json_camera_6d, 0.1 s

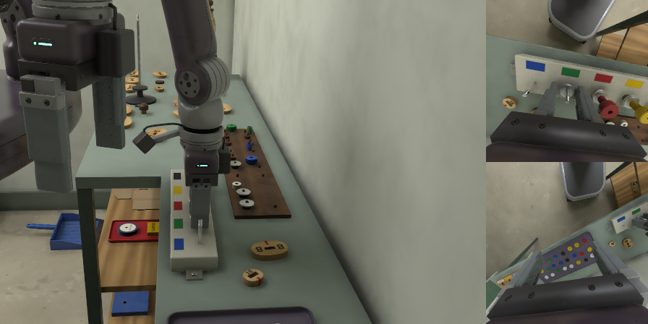R -145 -7 455, -5 92 39, 20 -37 91, 94. L -72 85 811, -6 92 39, -13 -40 91, 37. Base. Camera 442, 5 -92 -39
{"right": {"position": [-0.145, -0.007, 0.455], "rotation": [-0.978, -0.129, 0.166, 0.202, -0.373, 0.905], "gripper": 0.094}, "left": {"position": [-0.072, 0.085, 0.811], "rotation": [-0.989, -0.001, -0.145, -0.133, -0.397, 0.908], "gripper": 0.037}, "base": [0.000, 0.000, 0.000]}

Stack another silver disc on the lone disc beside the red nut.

{"right": {"position": [-0.145, -0.008, 0.455], "rotation": [-0.978, -0.129, 0.165, 0.202, -0.373, 0.905], "gripper": 0.094}, "left": {"position": [-0.072, 0.080, 0.809], "rotation": [-0.989, -0.001, -0.145, -0.132, -0.397, 0.908], "gripper": 0.037}, "base": [0.000, 0.000, 0.000]}
